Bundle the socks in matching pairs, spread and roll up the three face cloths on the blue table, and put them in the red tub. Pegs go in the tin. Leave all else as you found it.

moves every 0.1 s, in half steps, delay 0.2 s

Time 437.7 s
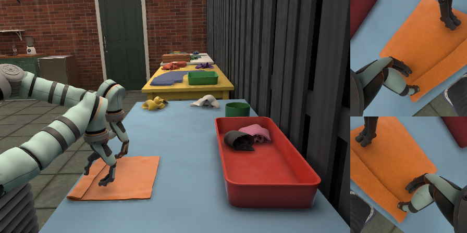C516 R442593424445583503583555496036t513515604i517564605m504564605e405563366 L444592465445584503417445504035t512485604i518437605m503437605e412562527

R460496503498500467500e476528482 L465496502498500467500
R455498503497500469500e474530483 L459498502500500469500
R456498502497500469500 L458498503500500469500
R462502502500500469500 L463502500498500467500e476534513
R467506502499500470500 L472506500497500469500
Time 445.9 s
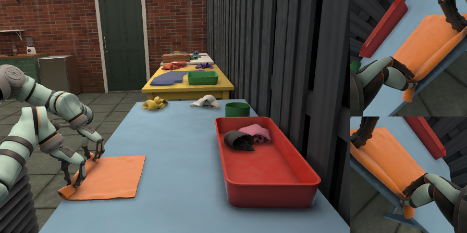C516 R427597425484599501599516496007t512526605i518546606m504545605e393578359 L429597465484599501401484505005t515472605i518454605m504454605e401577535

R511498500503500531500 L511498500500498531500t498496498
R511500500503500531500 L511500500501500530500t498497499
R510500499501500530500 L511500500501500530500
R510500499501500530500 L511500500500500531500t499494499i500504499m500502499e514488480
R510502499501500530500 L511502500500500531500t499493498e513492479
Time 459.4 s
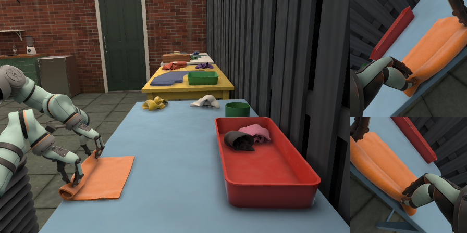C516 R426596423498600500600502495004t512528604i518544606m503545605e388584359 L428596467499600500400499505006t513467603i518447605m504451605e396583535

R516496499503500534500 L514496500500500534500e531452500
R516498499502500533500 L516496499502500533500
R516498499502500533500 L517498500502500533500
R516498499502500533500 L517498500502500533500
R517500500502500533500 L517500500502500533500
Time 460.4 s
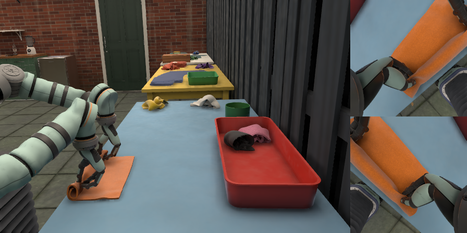C516 R434596423438578502578562496004t512529604i518544606m503545605e402565363 L437596467439579503421439504005t513467603i518448605m504451605e410564531

R508504500501500516500e513486516 L508502500501500516500
R504502499500500511500 L504502501500500511500
R501498499
hold
hold
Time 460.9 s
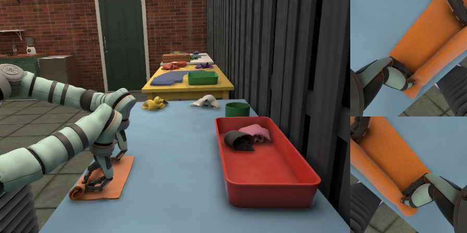C516 R438598423423564503564577497004t512529604i518544606m503545605e406561367 L440598467424565504436424503005t513467603i518448605m504451605e413561525

hold
R500496500500502494500t501502500i500499500m500501501 L500494500500498494500t501493498m500502499
R501494499500502489500t501501500i500502500m500502501 L503492500500498489500t500499500i500502500m500499500e497510497
R501492499500500486500t501497500i500510500m500507500 L501492499500500486500t500507500i500497500m500494500e494514497
R500492500500500486500t500501500i500506500m500503500 L500494500500500486500t500507501i500499501m500496501
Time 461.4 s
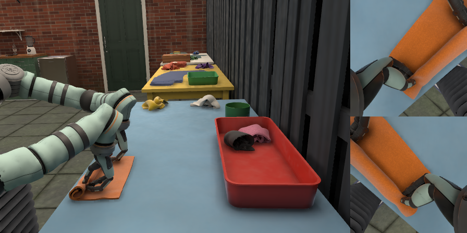C516 R438597423425566504566575496004t512529605i518545606m503546605e406561366 L440597467426567503433425503005t513468604i518448605m504451605e413562526

R500494500500500486500t500495500i500509499m500507500 L500496500500500486500t500511500i500494500m500492500
R501496499499500484500t500494500i500507499m500507500 L500496500500500486500i500496500m500495500
R501496499500500486500 L501496499500500489500t500504500
R500496500500500489500 L501496499500500489500
R499496501500500492500
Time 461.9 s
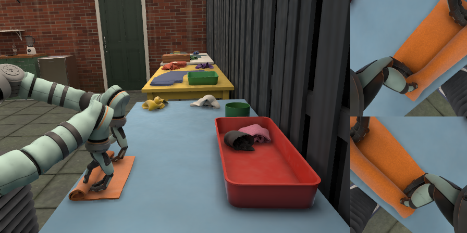C516 R439597423435576503576565496018t513524605i518555605m503555605e404563364 L441597467435576503424435503024t513479604i518443605m504443605e411564527

L499496501500500497500
hold
hold
R504498499499500504500 L503498500500500503500
R511498497500500508500 L511496500500500508500
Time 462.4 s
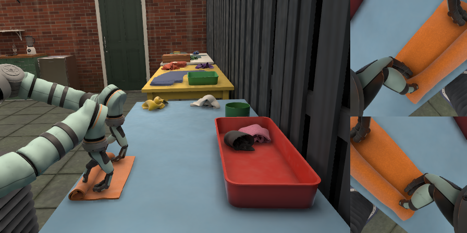C516 R440597423439579504579561496022t513522604i518556605m503557605e403564364 L442597467438579503421438503024t513479604i518442605m504442605e411564527

R517496500501500513500 L518496499500500514500
R520490500500500514500t500498500i500503500m500502500 L520494500500500514500t500503500i500497500m500497500
R513480499499500501500t500492500i500508500m500508500 L514480500500500500500t500508500i500492500m500492500
R504470499499500484500t500491500i500508500m500508500 L503470500499500484500
R497464500499500476500i500506500 L497462500497500475500e496502513
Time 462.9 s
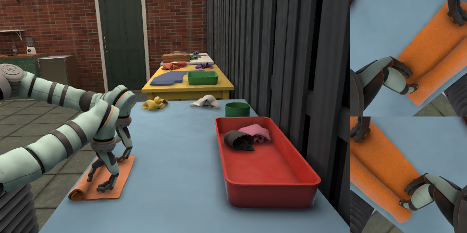C516 R443596422432573504573568496023t513522604i518557605m503557605e406561368 L446596467431573503427431503025t513480604i518442605m504442605e413562524

R494462500499500470500 L493462501499500470500e493506516
R487474501498500467500t500499500 L486476500500500469500e490512518
R479490501499500470500 L479490501500500469500e485522521
R466496503499500470500 L467496502499500470500
R456496502497500469500e479524476 L456496502499500470500
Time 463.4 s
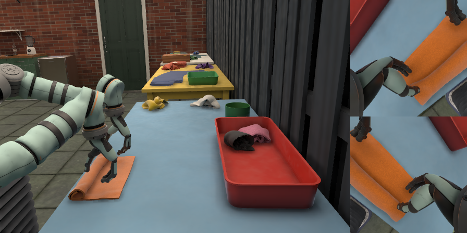C516 R444589422450587502587550495040t513513604i518565605m503565605e405560363 L446589467450587502414450504040t512487604i518434605m504434605e412562528

R451496502499500470500 L451496502499500470500
R453498502499500470500 L453498502499500470500
R460502503499500470500 L462502502500500469500
R469506503497500472500 L469506500499500470500e476536507
R477510500497500475500 L477510500499500476500
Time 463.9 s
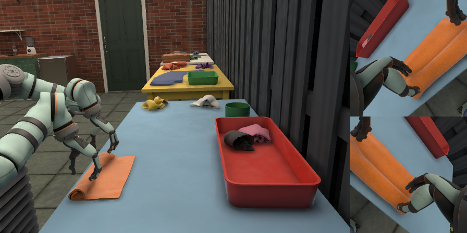C516 R433589423481598501598519495040t513513604i518566605m503565605e398566355 L435589467481598501402481505040t512487604i518434605m504434605e405568537

R483514500499498479500 L484514501500500480500
R487512501500498486500 L487512501500500483500
R492506500500500489500e486524503 L490506499500500489500
R494502500 L494502500500500494500
L497500500
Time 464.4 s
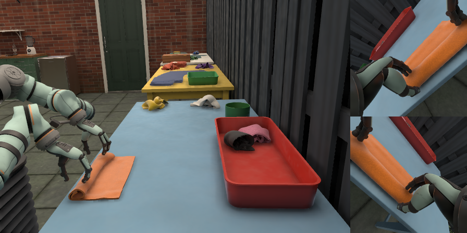C516 R429593423500600500600500495040t513513604i518566605m503565605e394571354 L431593467501600500400501504040t512487604i518434605m504434605e400575538

hold
hold
R497500500 L497500500
R496504501 L496504501
R496510501 L494508500
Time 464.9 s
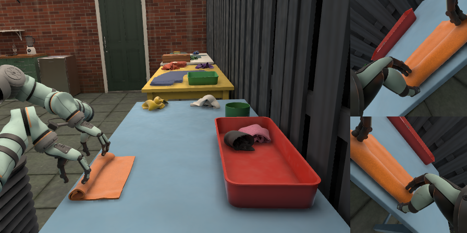C516 R429594423503600500600497495040t513513604i518566605m503565605e393573354 L431593467503600500400503505040t512487604i518434605m504434605e400576538

R493512501 L493512499
R493516501500500497500 L493516499
R492518500 L492518500500502497500
R483514500500500489500 L483514503500502489500
R476508501499500479500 L475508503499500479500
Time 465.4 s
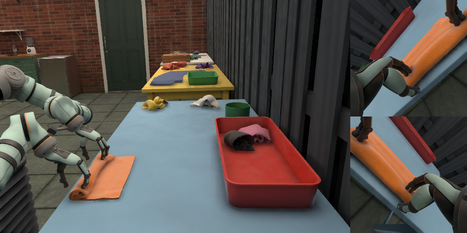C516 R428598423504600500600496495040t513513604i518566605m503565605e391576354 L430598467504600500400504505040t512487604i518434605m504434605e398578539

R472504503497500475500 L470504501499500473500
R469506503499500473500 L469504500499500473500i500501500
R473506501499500473500i500499500m501499500 L473504501499500473500
R477506500499500473500 L477506500499500473500i500502500
R480506500499500473500 L480506500499500473500
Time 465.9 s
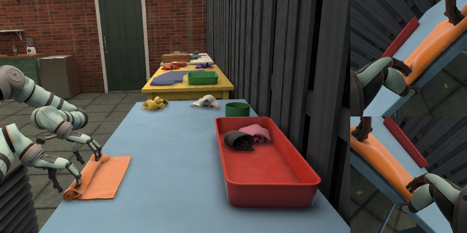C516 R422600424525597498597475495041t513513604i518566605m503566605e386581353 L424600468525597499403525505041t512487604i518433605m504434605e391584541

R483506500499500473500 L483506500499500473500e494498509
R483508500500500472500 L483506500499500473500m500501501e497496506
R484508501499500473500i500498500 L484506501499500473500e496500504
R486506500499500476500 L487504501499500476500i499502500e496502501
R487504501500500480500 L489504500500500480500e497502500
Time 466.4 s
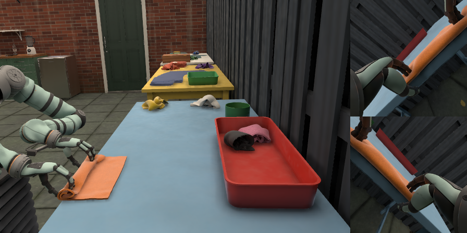C516 R418602424549587498587451496041t513513604i518566605m504566605e382584352 L420602468549587497413549505040t512487604i518434605m504434606e388585543

R490502501500500486500m499498500 L490502499500500486500e499500499
R493502501500500492500i499498500 L493500499500500492500m499500499
R496500499499500496500
L497498500i501501500
hold
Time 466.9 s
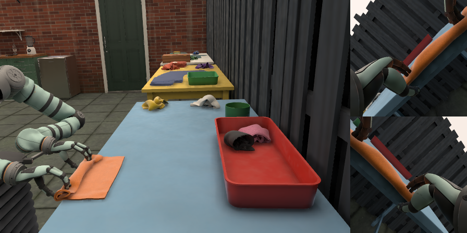C516 R416603424561579497579439496040t513513604i518565605m503566605e381585352 L418603468561579497421561504040t512487604i517435605m503434605e387586544

hold
R500498500t500503500i500496500m500497500 L500496500t500497500i500504500m501503500
R503496500t500508500i500491500m500491500 L503496500t500492500i500509500m501508500
R503496500t500512500i501488500m500488500 L503494500t500488500i500512500m500512500
R503496500t500512500i500487500m500488500 L503494500t500489500i500513500m500512500
R503496500t500510500i500493500m500494500 L503496500t500490500i500507499m500508500
R503496500t500503500i500494499m500494500 L503496500t500497500i500506499m500506500
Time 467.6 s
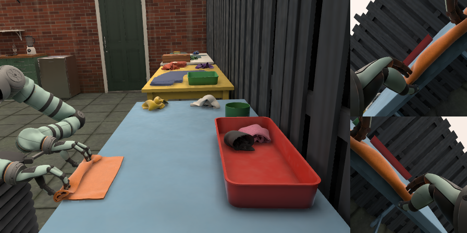C516 R417602424562579497579438496027t513520605i518559606m503559606e381585352 L419602468561579497421561504027t513480604i518441606m503441605e387586544

R504496499m500498500 L503496500t500496500
R506496500t500505498i500492498m501497499 L504496499t500498499m500502499
Rt501511497i500491498m501496499 L504496499t501492498i499506498m500503498
R503496500t501512496i499491497m500496498 L504496501t501489496i499509497m500505498
R504494499 L504494501t501489497
